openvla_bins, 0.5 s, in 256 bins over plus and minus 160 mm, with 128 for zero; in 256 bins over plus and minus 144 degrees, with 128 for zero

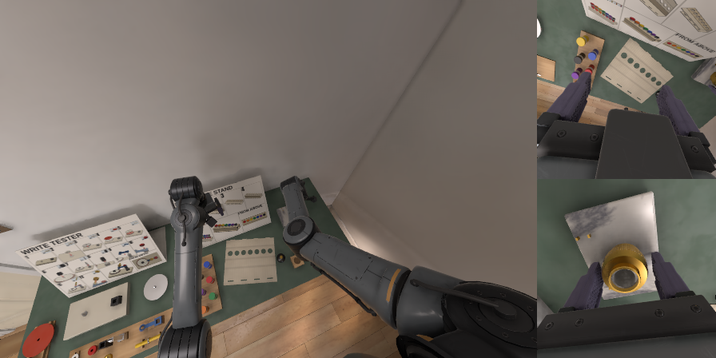R 137 182 982, 0 57 82, 30 79 -54, 66. L -227 148 670, 0 57 82, 84 -44 30, 94. Base. Camera 1792, 0 -57 -82

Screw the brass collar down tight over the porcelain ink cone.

128 127 127 128 106 96 180 128 128 128 128 128 128 255 128 128 128
